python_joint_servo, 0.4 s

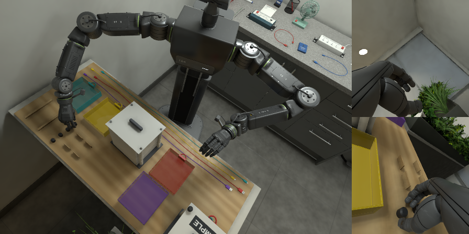R joints 86 73 -118 75 129 -29 -48, 523 -472 33, 0 0 -100, 91 42 0, 28, tips 12 19 105, 20 59 105, 5 60 105, -9 34 55, -18 33 50. L joints 85 69 -103 126 -45 -35 125, 546 146 281, 75 -44 -50, -44 25 -86, 26, tips 13 -20 104, 17 -59 105, 3 -58 105, -10 -59 102, -23 -61 92. Torso joints 796. Base. Camera 890 41 1010, -52 -4 -85, -30 94 14
right.servo_j([1.507, 1.268, -2.055, 1.306, 2.245, -0.504, -0.833])
right.gripper.move(0.028)
right.move_thumb(0.012, 0.019, 0.105)
right.move_index(0.020, 0.059, 0.105)
right.move_middle(0.005, 0.060, 0.105)
right.move_ring(-0.009, 0.034, 0.055)
right.move_little(-0.018, 0.033, 0.050)
left.servo_j([1.486, 1.202, -1.796, 2.203, -0.788, -0.604, 2.177])
left.gripper.move(0.026)
left.move_thumb(0.013, -0.020, 0.104)
left.move_index(0.017, -0.059, 0.105)
left.move_middle(0.003, -0.058, 0.105)
left.move_ring(-0.010, -0.059, 0.102)
left.move_little(-0.023, -0.061, 0.092)
torso.move(0.796)
base.move(0.000, 0.000, 0.000)

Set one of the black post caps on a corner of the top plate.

right.servo_j([1.469, 1.256, -2.039, 1.288, 2.273, -0.488, -0.864])
right.move_thumb(0.013, 0.019, 0.105)
right.move_index(0.020, 0.060, 0.105)
right.move_ring(-0.009, 0.033, 0.056)
right.move_little(-0.017, 0.033, 0.049)
